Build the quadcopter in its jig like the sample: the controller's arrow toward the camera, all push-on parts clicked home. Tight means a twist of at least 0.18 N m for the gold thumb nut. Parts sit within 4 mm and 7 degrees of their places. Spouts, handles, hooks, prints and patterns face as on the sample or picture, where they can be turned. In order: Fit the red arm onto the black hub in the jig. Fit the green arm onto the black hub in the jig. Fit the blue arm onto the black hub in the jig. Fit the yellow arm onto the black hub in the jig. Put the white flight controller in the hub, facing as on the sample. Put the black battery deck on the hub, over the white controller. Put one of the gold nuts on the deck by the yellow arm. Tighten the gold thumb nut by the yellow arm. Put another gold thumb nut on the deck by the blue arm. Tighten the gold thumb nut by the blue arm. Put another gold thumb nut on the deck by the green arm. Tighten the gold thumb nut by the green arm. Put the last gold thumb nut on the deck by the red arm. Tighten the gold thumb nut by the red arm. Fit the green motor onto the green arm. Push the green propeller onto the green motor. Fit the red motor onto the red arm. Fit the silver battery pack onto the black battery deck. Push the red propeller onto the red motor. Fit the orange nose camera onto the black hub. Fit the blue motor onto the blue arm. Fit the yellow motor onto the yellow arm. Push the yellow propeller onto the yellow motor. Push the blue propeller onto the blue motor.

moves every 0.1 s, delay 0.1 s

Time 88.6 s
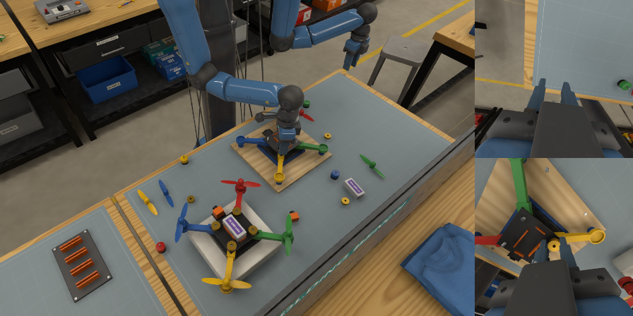C552 R542712429500600500482500402024e474665470 L622705539500600500422500438033e545667532

R500500500500554500500
R500500501500554500500
R500500501500554500500
R500500501500554500500
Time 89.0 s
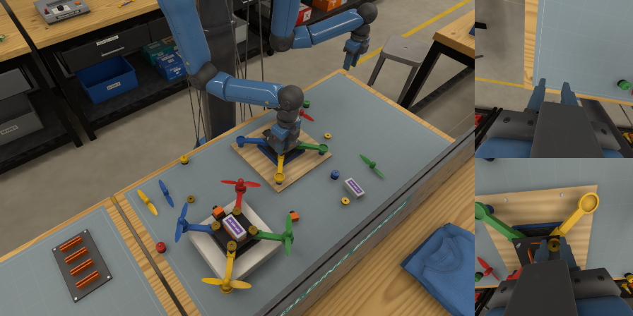C552 R542712429500600500415500447024e474665470 L622705539500600500422500438033e545667532

R500500501500554500500
R500500501500554500500
R500500501500554500500
R500500501500554500500
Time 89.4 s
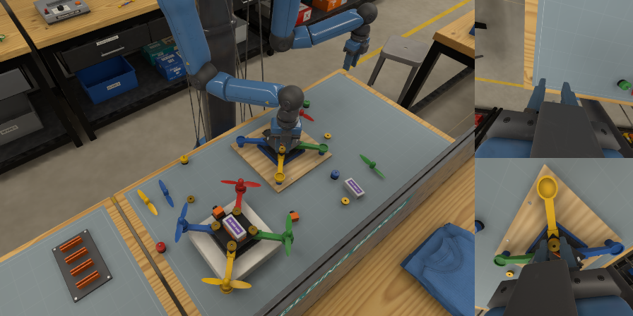C552 R542712429499600500404499526024e474665470 L622705539500600500422500438033e545667532

R500500501500553500500
R500500500500554499500
R501500500500554499500
R501500500500554500500
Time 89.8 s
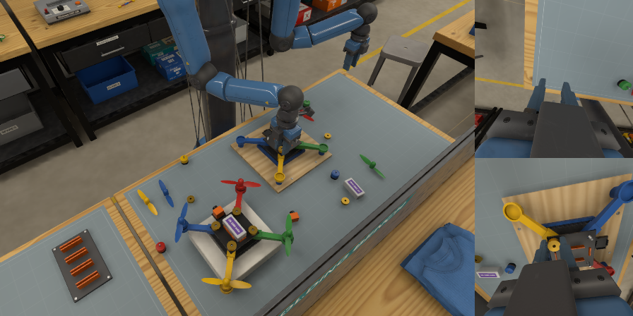C552 R541712429500600500454500589024e474665470 L622705539500600500422500438033e545667532

R501500500500554500500
R501500500500550500500
R501500500500531500500
hold
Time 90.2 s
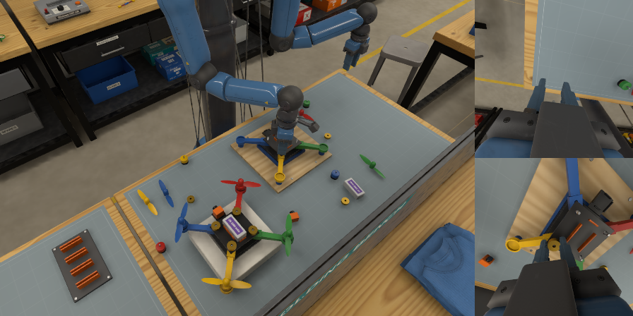C552 R542712429500600500527500596024e474665470 L622705539500600500422500438033e545667532

hold
R500499500500500500500
hold
R501500500500500500510
R501500500500500500509
hold
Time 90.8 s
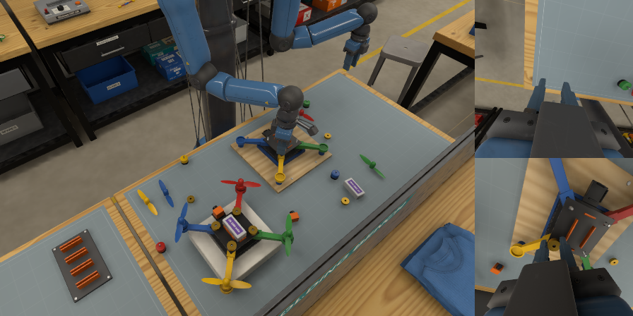C552 R542712429500600500531500595024e474665470 L622705539500600500422500438033e545667532

hold
R500500500500496500500
R499499500500478500500
R499499500500458500500
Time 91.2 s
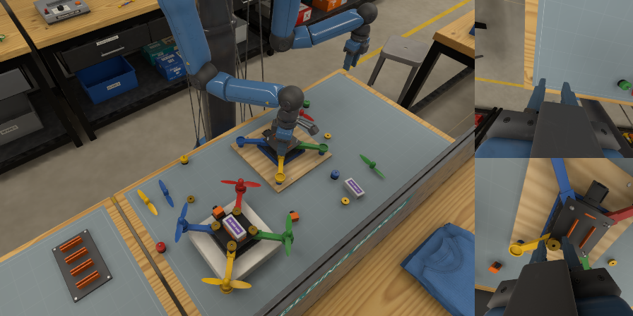C552 R542712429500600500517500599033e474665470 L622705539500600500422500438033e545667532

R500499500500449500500
R500499500500448500500
R500500500500448500500
R500500501500447500500
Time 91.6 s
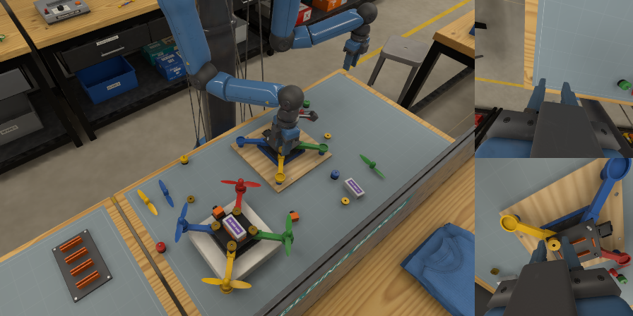C552 R542712429500600500442500581033e474665470 L622705539500600500422500438033e545667532

R500500501500447500500
R499499500500448500500
R499499500500448500500
R500500500500448500500
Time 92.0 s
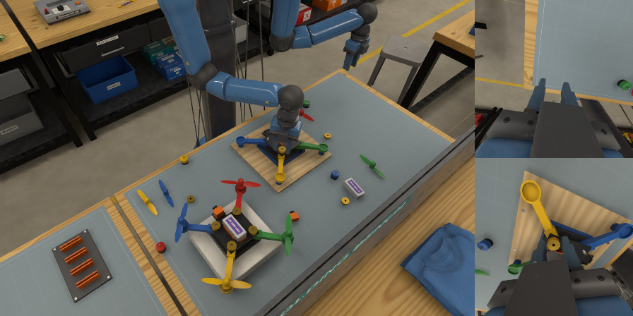C552 R542712430500600500401500514033e474665470 L622705539500600500422500438033e545667532

R500500500500448500500
R500500500500447500500
R500500500500448500500
R500500500500448500500
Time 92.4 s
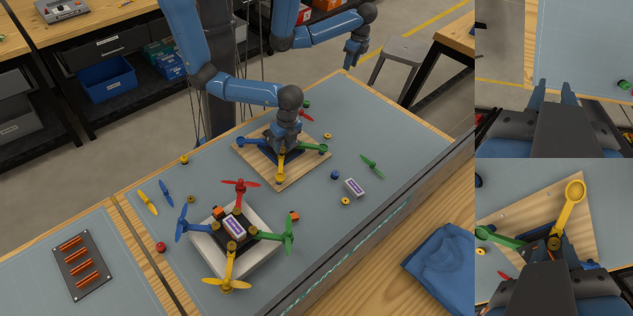C552 R542712430500600500421500439033e474665470 L622705539500600500422500438033e545667532

R500499500500447500500
R500499500500448500500
R500500500500448500500
R500500500500447500500
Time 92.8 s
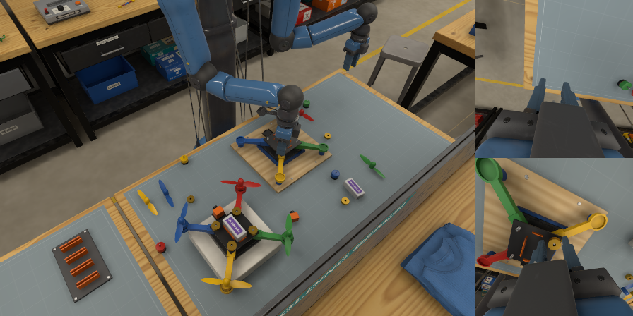C552 R542712430500600500490500401033e474665470 L622705539500600500422500438033e545667532

R500500500500448500500
R500500500500448500500
R500500500500447500500
R500499500499448500500
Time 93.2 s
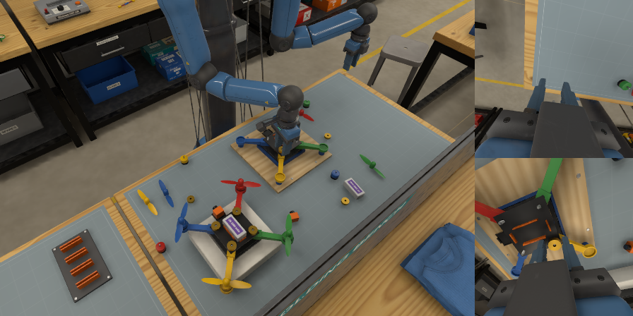C552 R542712429500600500565500424033e474665470 L622705539500600500422500438033e545667532

R500499500499448500500
R500500500500447500500
R500500500500448500500
R500500500500452500500
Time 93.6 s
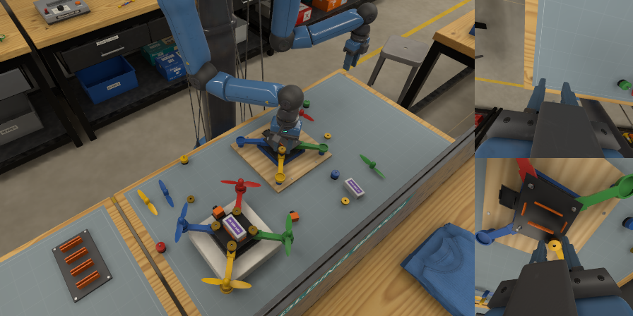C552 R542712429500600500600500494033e474665470 L622705539500600500422500438033e545667532

R500500500500470500500
R500499500500489500500
hold
hold
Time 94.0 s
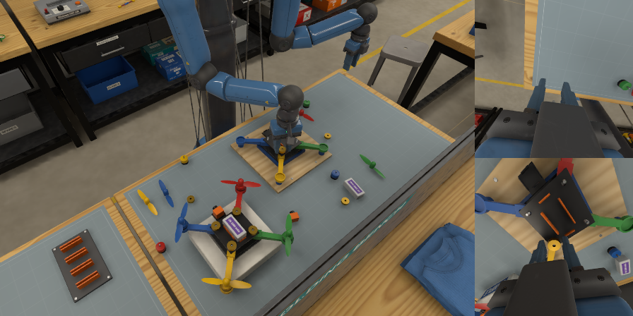C552 R542712429500600500598500521033e474665470 L622705539500600500422500438033e545667532

R500500500500501500484
hold
hold
hold
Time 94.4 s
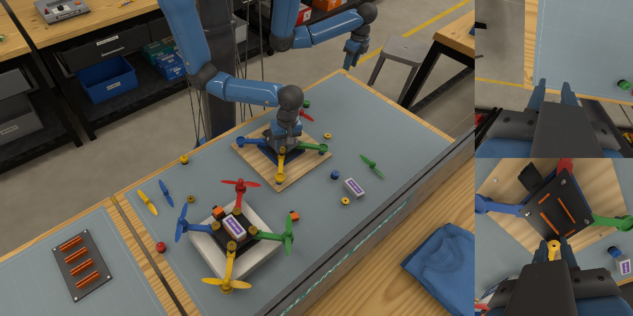C552 R542712429500600500598500520025e474665470 L622705539500600500422500438033e545667532

R500500500500503500500
R499500500500522500500
R499500500500543500500
R500500500500551500490
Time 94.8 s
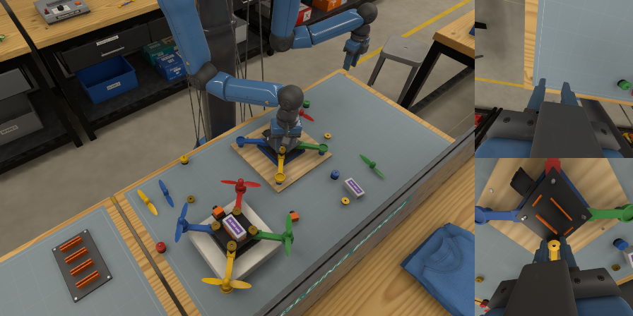C552 R542712429500600500599500487025e474665470 L622705539500600500422500438033e545667532

R500500500500552500500
R500500501500552500500
R500500501500553500500
R500500500500553500500
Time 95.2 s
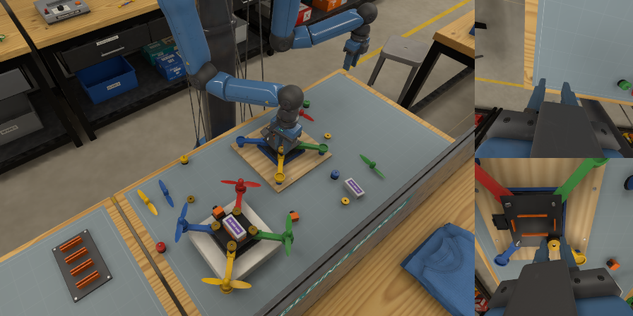C552 R542712429500600500559500419024e474665470 L622705539500600500422500438033e545667532

R500500500500552500500
R499500500500552500500
R499500500500552500500
R500500500500553500500
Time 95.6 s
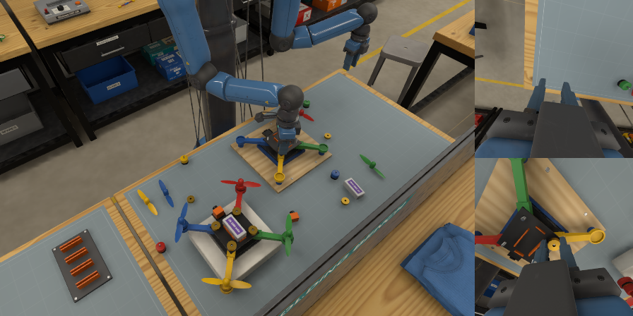C552 R542712429500600500484500401024e474665470 L622705539500600500422500438033e545667532

R500500500500553500500
R500500501500552500500
R500500501500552500500
R500500501500553500500
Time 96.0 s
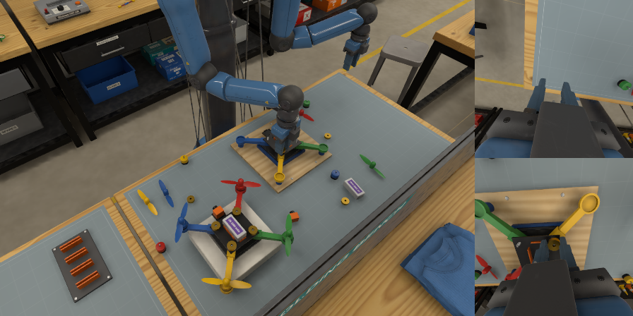C552 R542712429500600500417500444024e474665470 L622705539500600500422500438033e545667532

R500500501500553500500
R500500501500552500500
R500500501500552500500
R500500501500552500500
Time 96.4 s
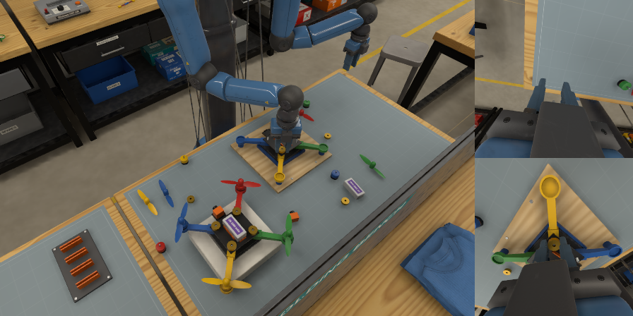C552 R542712429500600500402500521024e474665470 L622705539500600500422500438033e545667532

R500500501500552500500
R500500501500553500500
R500500500500553500500
R500500500500552500500
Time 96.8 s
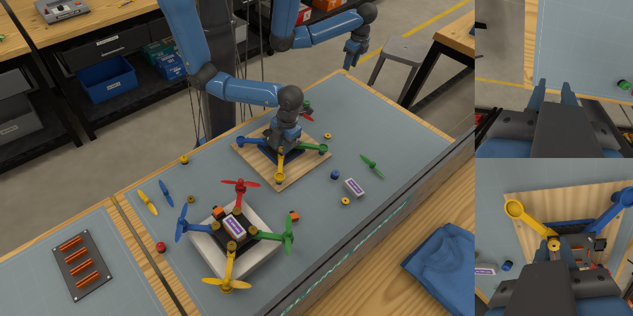C552 R542712429500600500447500585024e474665470 L622705539500600500422500438033e545667532

R500500500500552500500
R500500500500553500500
R500500500500549500500
R500500500500530500500
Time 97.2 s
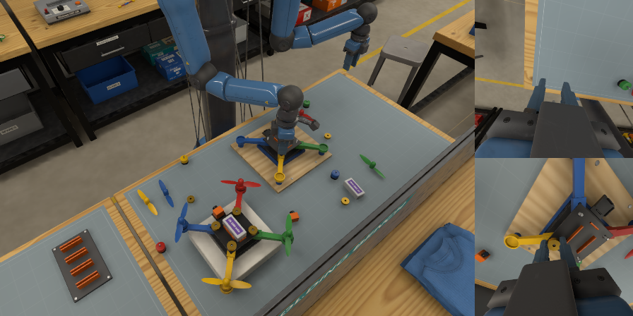C552 R542712430500600500522500597024e474665470 L622705539500600500422500438033e545667532

R500500500500510500500
hold
hold
R500500500500500500510
R500500500500500500509
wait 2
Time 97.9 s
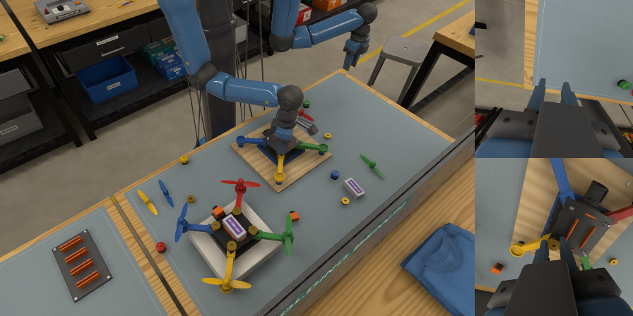C552 R542712430500600500531500595024e474665470 L622705539500600500422500438033e545667532

hold
hold
R500500500500488500500
R500499500500467500500
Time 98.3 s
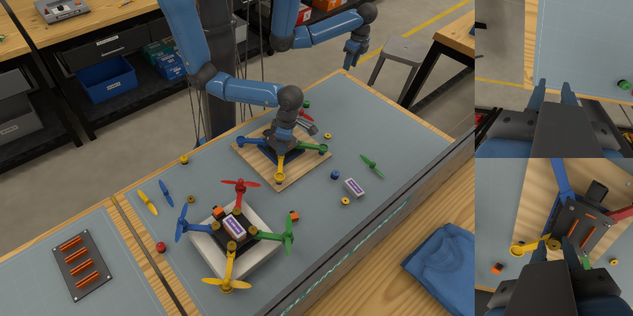C552 R542712429500600500524500597033e474665470 L622705539500600500422500438033e545667532

R500499500500453500500
R500500500500448500500
R500500500500447500500
R500499500500448500500
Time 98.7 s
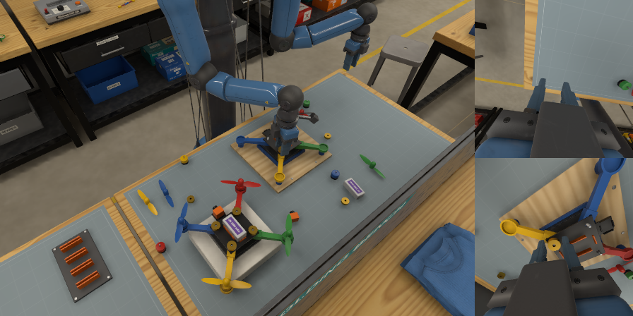C552 R542712429500600500450500587033e474665470 L622705539500600500422500438033e545667532

R500499500500448500500
R500500500500447500500
R500500500500447500500
R500500500500448500500
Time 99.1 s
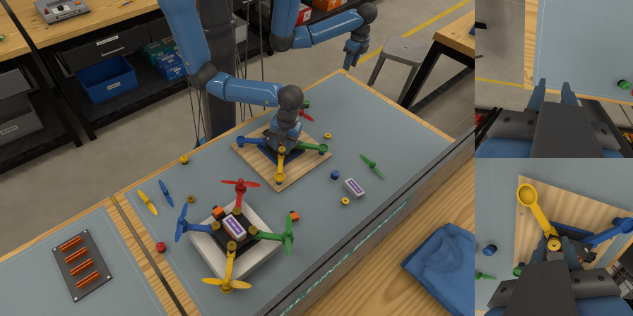C552 R542712429500600500403500524033e474665470 L622705539500600500422500438033e545667532

R500500500500448500500
R500500500500448500500
R500500500500448500500
R500500500500447500500
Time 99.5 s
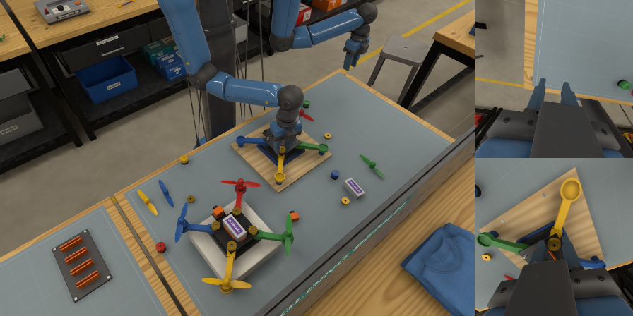C552 R542712429500600500415500447033e474665470 L622705539500600500422500438033e545667532

R500499500500448500500
R500499500500448500500
R500500500500447500500
R500500500500447500500
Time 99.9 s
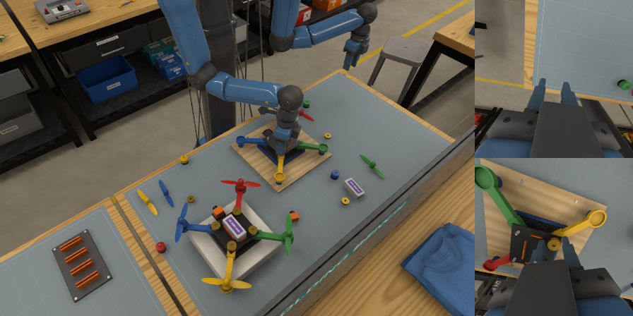C552 R542712429500600500480500402033e474665470 L622705539500600500422500438033e545667532

R500500500499448500500
R500500500499448500500
R499500501500448500500
R500499500500448500500
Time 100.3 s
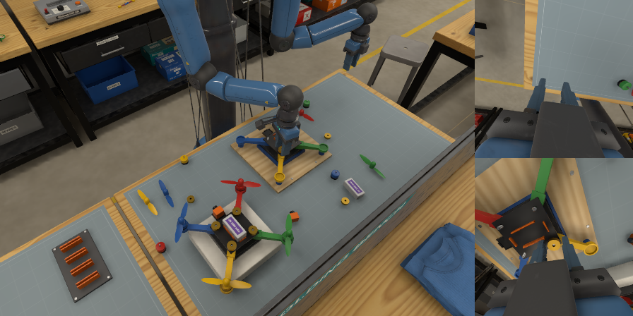C552 R542712430500600500556500417033e474665470 L622705539500600500422500438033e545667532

R500499500500448500500
R500500500500447500500
R500500500500447500500
R500500500500448500500
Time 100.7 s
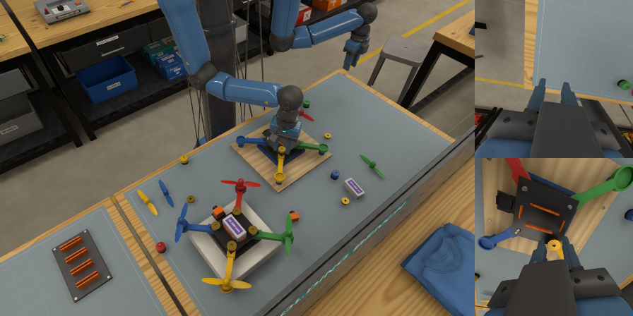C552 R542712429500600500599500484033e474665470 L622705539500600500422500438033e545667532

R500500500500460500500
R500499500500481500500
hold
hold
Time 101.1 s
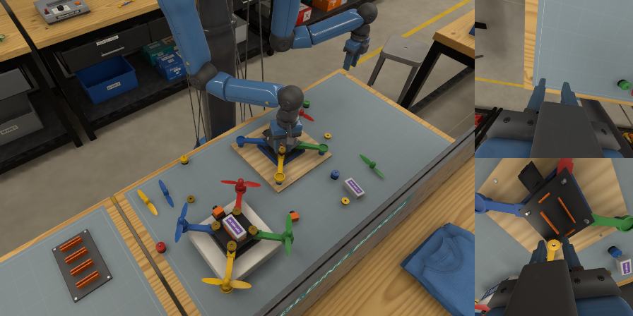C552 R542712429500600501598500520033e474665470 L622705539500600500422500438033e545667532

hold
R499500500499500500484
hold
R500500501500500500500
hold
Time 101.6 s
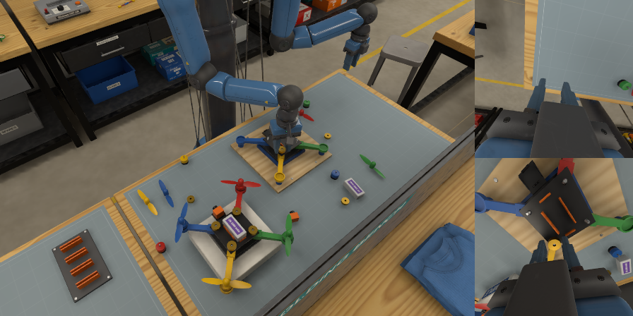C552 R542712429500600500598500520024e474665470 L622705539500600500422500438033e545667532

hold
hold
R500500500500512500493
R500500500500533500504
R500500500500547500500
